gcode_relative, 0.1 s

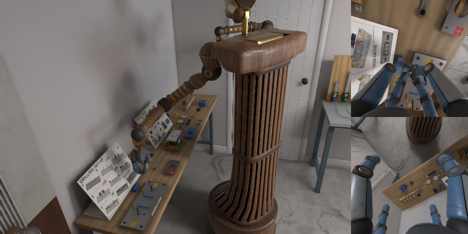R 498 -230 531, 0 0 -100, 71 71 0, 195, tips 0 -110 179, 109 0 179, 0 109 179, -109 0 179. L 170 789 126, 4 2 -100, 9 -100 -2, 6, tips 0 12 179, 13 0 178, 0 -13 179, -12 0 178. Base. Camera -1095 1319 1195, 74 -49 -46, -58 -81 -8

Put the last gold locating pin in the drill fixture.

T2 G91 G1 X-20.8 Y11.6 Z-0.2 A0.0 B0.0 C0.0 S0.0
